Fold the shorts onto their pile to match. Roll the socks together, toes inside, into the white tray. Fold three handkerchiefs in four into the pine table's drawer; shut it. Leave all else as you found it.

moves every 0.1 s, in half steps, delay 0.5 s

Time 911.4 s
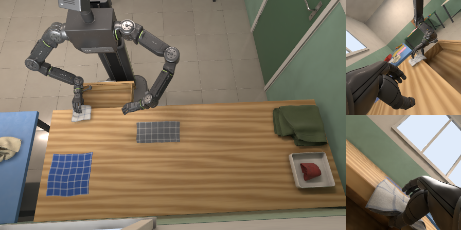C568 R342856406507572431506430428061t513503605i518577605m503577605r489575602l477575592e273806472 L433825392466594497594534507043t512489605i518433606m503433605r489432603l477431592e501770455

Rt500503500i500499500m500498500r501500500l500500499
Rt500504500i500497501m500499500r500496500l500496500
Rt499500500i500501500r500502500l500503500
Rt500499500i500501500l500501500
Rt500499500i500501500l500502500
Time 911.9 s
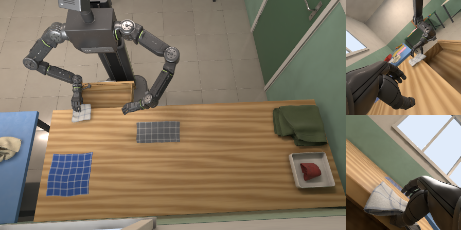C568 R342853407507574433506433426055t513505604i518573605m503573605r489572602l477573592e272804472 L433825392466594497594534507043t512489605i518433606m503433605r489432603l477431592e501770455

Rl500501500
Rt500502500i500499500m500499500r500496500l500497500
R499498503t500507500i500496500m500498500r500495500l500495500
Rt500501500i500500499m500499500r500497500l500498500
Rt500506500i500497500m500498500r500497500l500497500
Rt500498500i500499500r500502500l500503500
Rt500501500i500499500m500499500r500498500l500498500
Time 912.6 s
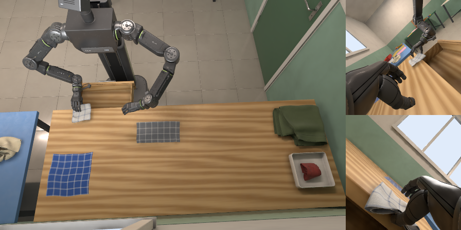C568 R342852407506574433507433426051t513508605i518571606m503571605r489571602l477572592e271803472 L433825392466594497594534507043t512489605i518433606m503433605r489432603l477431592e501770455

Rt500505499i500497500m500498500r500496500l500496500
R498498501t500502500i500498500m500498500r500498500l500499500
Rt500502500m500499500r500497500l500497500
Rt500506500i500495500m500497500r500497500l500497500
R501498502t500501500i500499500m500499500r500499500l500499500
Rt500505500i500497500m500498500r500497500l500497500
R499498503t500499500m500498500r500501500l500500499
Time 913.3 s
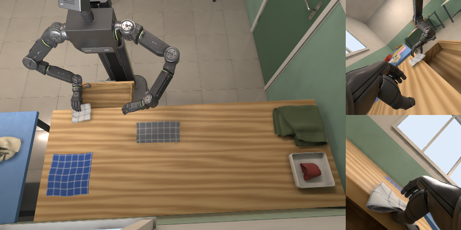C568 R342852407506574433507433426044t513512605i518568605m503569605r490566602l477568592e271803472 L433825392466594497594534507043t512489605i518433606m503433605r489432603l477431592e501770455

Rt500502500i500496500m500495500r500498500l500497500
Rm500495500
R500500504t500504500i500495500m500495500r500496500l500496500
R500502507t500501500i500499500m500499500r500495500l500496500
R500504507t500506499i500497500m500499500r500495500l500495500
R500504507t500501500m500498500r500498500l500498500
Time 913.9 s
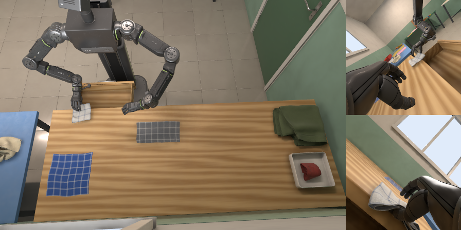C568 R342852407506574433507433426034t513518605i517563605m503565605r490562602l477563592e271803472 L433825392466594497594534507043t512489605i518433606m503433605r489432603l477431592e501770455

R500504507t500504500i500495500m500495500r500496500l500496500
R500504507t500503500i500495500m500495500
R498506508t500504500i500495500m500495500r500495500l500495500
R498506508t500504500i500495500m500495500
R498504508i500495500m500495500r500495500l500496500
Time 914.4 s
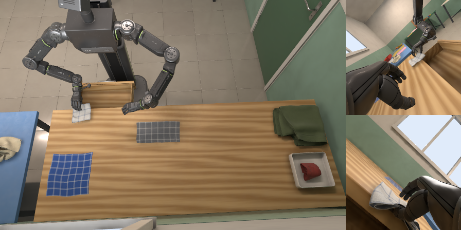C568 R342852408506574433507433426025t513521604i517559605m503560605r490556602l476558592e271803472 L433825392466594497594534507043t512489605i518433606m503433605r489432603l477431592e501770455

R500504507t500504500i500496500m500495500
Rt500504500i500495500m500495500r500495500l500494500
R499504506t500504500i500495500m500495500r500495500
Rt499504500i500494500m500494500r500495500l501494500
Rt499504500i500494500m500494500r500495500l501494500
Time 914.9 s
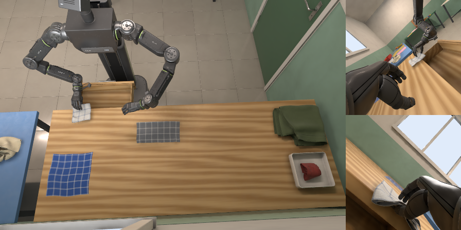C568 R342854409506574433507433426014t513526604i517552605m503553605r490551602l476553592e271804473 L433825392466594497594534507043t512489605i518433606m503433605r489432603l477431592e501770455

Rt500505500i500494499m500494500r500495500l501494500
Rt500506500i500493498m500494499r500494500l500495500
Rt500505499i500496499m500497499
Rt501512496i499493497m500496498
Rt501519494i499489496m501494497
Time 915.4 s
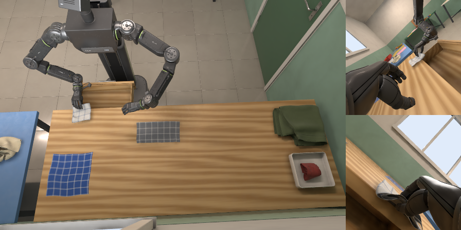C568 R342854410506574433507433426002t513530605i518545606m503546606r489544602l477546592e271804474 L433825392466594497594534507043t512489605i518433606m503433605r489432603l477431592e501770455

Rt502522492i498487495m501493497
hold
hold
hold
hold
hold
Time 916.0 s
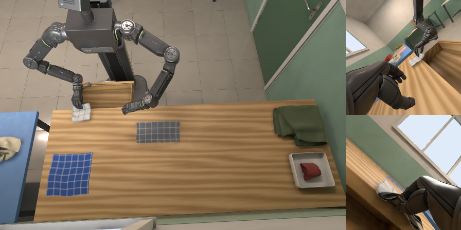C568 R342854410506574433507433426000t513530606i519543606m503542606r489539603l477540592e271804474 L433825392466594497594534507043t512489605i518433606m503433605r489432603l477431592e501770455

hold
R500502519503502501500
R501510537508504502500e500508526
R502528553520504502500e503516543
R505548561529506501500e506518543
R503564559536506501500e509518530
R502576553542506503500
R502582548543504502500
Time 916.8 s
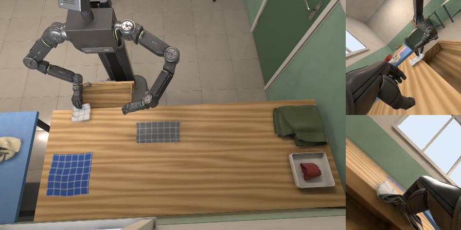C568 R342855411506575434506433426000t511529606i514542605m504542606r489539603l477540592e271804475 L433825392466594497594534507043t512489605i518433606m503433605r489432603l477431592e501770455

R500580545546502502500
R498572546543500502500
R498560546540500501500
R498546543536500501500
R500532538529500501500
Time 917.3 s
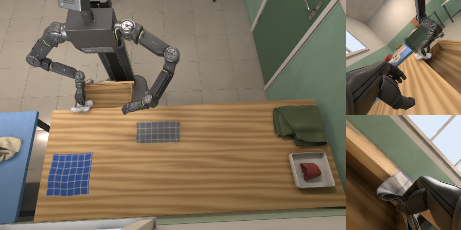C568 R342867423502588452504452412000t511529606i514542605m504542606r489538603l477540592e273808481 L433825392466594497594534507043t512489605i518433606m503433605r489432603l477431592e501770455

R500518526519500500500
hold
hold
hold
hold
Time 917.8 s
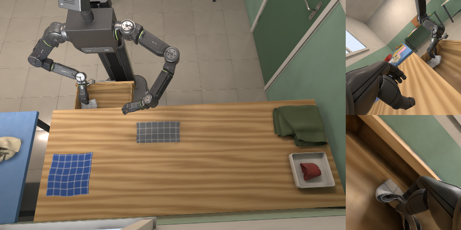C568 R342881433501598480504480402000t511529606i514542605m504542606r489538603l477540592e274809481 L433825392466594497594534507043t512489605i518433606m503433605r489432603l477431592e501770455

hold
hold
R500500500
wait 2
R500500500t503520493i502490496m500495497r500501499l500501500
Rt502513496i503496498m500500498r500504500l500503500
Rt501505498i502504501m500505499r500508500l500507500
Rt501501499i502506500m500506499r500509500l500509500
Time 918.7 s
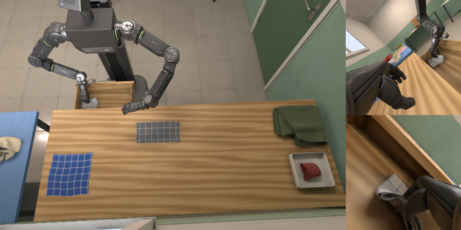C568 R342883436501599486504486401000t511529606i514542605m504542606r489538603l477540592e274809481 L433825392466594497594534507043t512489605i518433606m503433605r489432603l477431592e501770455

Rt500500499i501505499m500505499
Ri501504499l500505500
Ri500502500m500501500
hold
Rt500498500i500501500m500502500r500502500l500502500
Ri500501500l500502500
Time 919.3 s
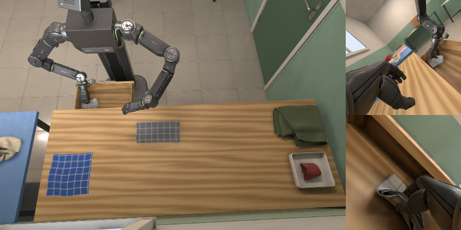C568 R342883435501599486504486401004t513531605i518547605m504547605r489547602l477548592e274809481 L433825392466594497594534507043t512489605i518433606m503433605r489432603l477431592e501770455

Rt500496500i500504500m500504500r500504500l500504500
Ri500503500
hold
hold
R499498503t500497500i500503500m500503500r500503500l500503500
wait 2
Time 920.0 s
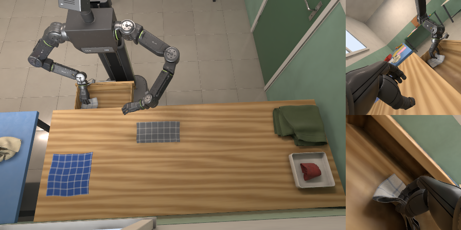C568 R342883435501599486504486401009t512528605i518550605m504551605r489551602l477552592e274809481 L433825392466594497594534507043t512489605i518433606m503433605r489432603l477431592e501770455

hold
Rt500497500i500502500m500502500r500503500l500503500
hold
R500498500
hold
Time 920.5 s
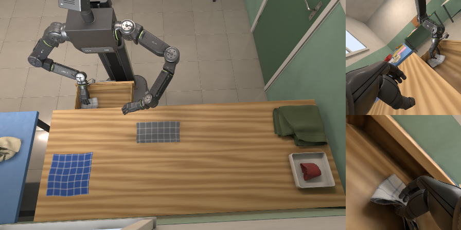C568 R342883436501599486504486401019t512524605i518555605m504555605r489555602l477557592e274809481 L433825392466594497594534507043t512489605i518433606m503433605r489432603l477431592e501770455

Rt500497500i500503500m500503500r500502500l500502500
hold
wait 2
Rt501497500i500503500m500503500r500503500l500503500
R499498503
Rm500502500
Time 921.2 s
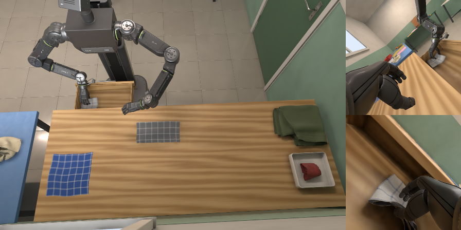C568 R342883435501599486504486401024t512521604i518557605m504558605r489558602l477560592e274809481 L433825392466594497594534507043t512489605i518433606m503433605r489432603l477431592e501770455

hold
Rt500498500i500502500m500502500r500503500l500503500
Rt500498500
R498498501501500502500t500495500i500504500m500505500r500505500l500505500
Rt500496500
R500498500503500501500t500495500i500505500m500504500r500504500l500504500
Rm500503500r500503500l500503500
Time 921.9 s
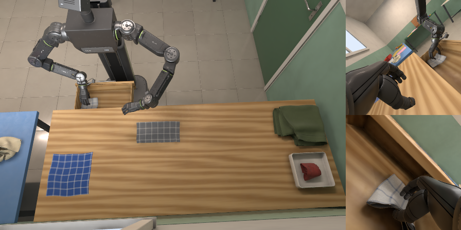C568 R342882436501599486504486401033t513516604i518562605m504562605r489563602l477564592e274809481 L433825392466594497594534507043t512489605i518433606m503433605r489432603l477431592e501770455

R501498502t500496500i500505500m500504500r500504500l500504500
Rt500496500m500504500r500504500l501502500
R499498503t500496500i500504500m500504500r500504500l501503499
R499498503502500499500t500496500i500504500m500504500r500504500l500503499
Rt500496500i500504500m500504500r500504500l500504499
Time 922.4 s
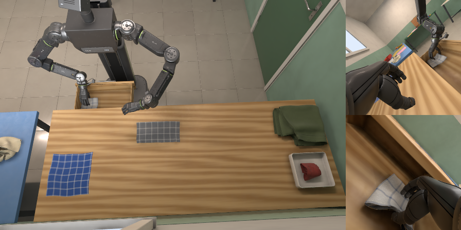C568 R342882436500599487504487401044t513511604i518568605m504568605r489568602l476570592e274809481 L433825392466594497594534507043t512489605i518433606m503433605r489432603l477431592e501770455

Rt500495500i500504500m500504500r500504500l500504499
R500496500i500504500m500504500r500504500l500503499
Rt500495500i500504500m500504500r500504500l500503499
R498496501503500501500t500496500i500504500m500504500r500504500l500503499
R499496503t500495500i500504500m500505500r501504500l500504498
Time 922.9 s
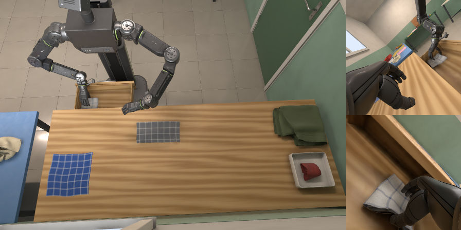C568 R342882436501599488504488401055t513505605i518574605m503574605r489574602l477575591e274809481 L433825392466594497594534507043t512489605i518433606m503433605r489432603l477431592e501770455

R501492502t500496500i500504500m500504500r501504500l500504498
R500486500
R501474497
R503456493497500499500
R506440491496500500500e487482487
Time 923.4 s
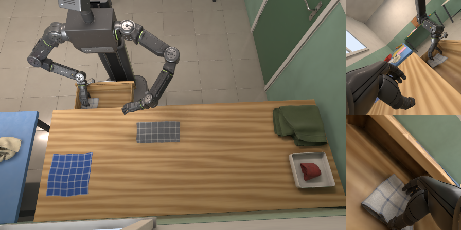C568 R342882436501599489504489401070t513498605i518580605m503580605r489581602l477581589e273808481 L433825392466594497594534507043t512489605i518433606m503433605r489432603l477431592e501770455

R507430489
R506430491496500500500
R505438492
R504456495
R502476496
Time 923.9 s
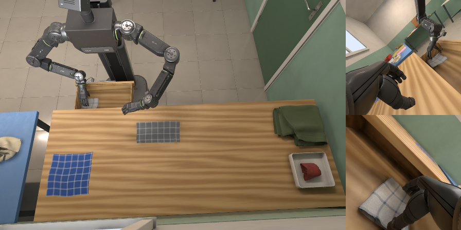C568 R342875435501599488504488401075t512495605i518583605m503583605r490583602l477582589e272806480 L433825392466594497594534507043t512489605i518433606m503433605r489432603l477431592e501770455

hold
R500496500
hold
hold
R500490496496496500500t500502500i499498500m500499500r500498500l499500500 L506502499499498498500t500502500i500498500m500498500r500498500l500498500
